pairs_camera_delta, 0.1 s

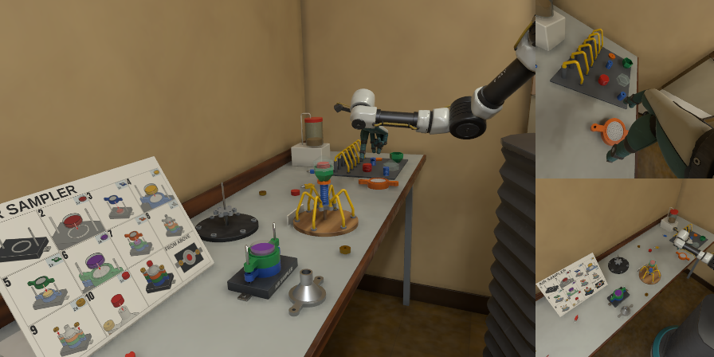R 367 -91 1428, 2 94 33, 65 -26 71, 96, tips 15 -9 124, 24 102 126, 6 102 125, -10 40 66, -21 39 60. Base. Camera 461, -7 -96 -28

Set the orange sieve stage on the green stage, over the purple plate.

position x=+30 y=+36 z=+7 rotation rx=-2.9 ry=-0.5 rz=-2.9 thumb thumb_x=+0 thumb_y=+0 thumb_z=+0 index index_x=+0 index_y=+1 index_z=+0 middle middle_x=+0 middle_y=+0 middle_z=+0 ring ring_x=+0 ring_y=+0 ring_z=+0 little little_x=+0 little_y=+0 little_z=+0
